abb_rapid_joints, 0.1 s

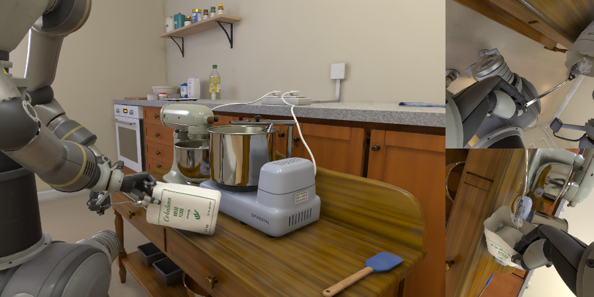R joints 36 1 -110 69 -53 -66 38, 383 147 111, 88 -21 -42, 24 97 1, 0, tips 13 33 104, 20 43 105, 5 44 105, -9 36 46, -18 35 43. L joints -30 19 2 80 -80 55 -140, 182 184 72, 30 -95 3, -16 -2 99, 0, tips 13 -35 104, 20 -44 106, 5 -44 105, -9 -36 47, -18 -36 43. Torso joints 251. Camera 661 -622 408, -12 98 -18, 99 12 -1
T_ROB_R: MoveAbsJ [35.5,0.6,-109.9,69.5,-52.9,-66.1,38.4], vmax, fine, tool0;
T_ROB_R: g_MoveTo 0.0;
T_ROB_R: Set_thumb [13.2,32.7,103.9];
T_ROB_R: Set_index [19.9,43.2,105.1];
T_ROB_R: Set_middle [5.4,44.1,104.9];
T_ROB_R: Set_ring [-8.8,35.7,46.3];
T_ROB_R: Set_little [-18.1,34.7,42.6];
T_ROB_L: MoveAbsJ [-30.3,19.4,2.5,80.2,-79.7,54.7,-140.0], vmax, fine, tool0;
T_ROB_L: g_MoveTo 0.0;
T_ROB_L: Set_thumb [12.5,-34.8,104.2];
T_ROB_L: Set_index [19.9,-44.1,105.8];
T_ROB_L: Set_middle [5.2,-44.2,104.8];
T_ROB_L: Set_ring [-8.7,-35.8,47.0];
T_ROB_L: Set_little [-18.4,-35.6,42.6];
Set_torso [250.8];

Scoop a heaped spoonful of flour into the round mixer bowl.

T_ROB_R: MoveAbsJ [35.5,0.6,-109.7,69.6,-52.5,-66.2,38.2], vmax, fine, tool0;
T_ROB_R: Set_thumb [18.4,49.1,96.8];
T_ROB_R: Set_index [17.6,34.6,101.3];
T_ROB_R: Set_middle [4.7,36.7,101.6];
T_ROB_R: Set_ring [-9.0,35.8,46.9];
T_ROB_R: Set_little [-17.7,34.7,42.7];
T_ROB_L: MoveAbsJ [-34.7,18.8,4.0,83.0,-78.5,53.5,-140.6], vmax, fine, tool0;
T_ROB_L: Set_thumb [13.8,-54.8,95.2];
T_ROB_L: Set_index [16.0,-28.8,97.6];
T_ROB_L: Set_middle [4.8,-39.3,102.4];
T_ROB_L: Set_ring [-9.0,-35.2,46.8];
T_ROB_L: Set_little [-18.0,-35.1,43.0];
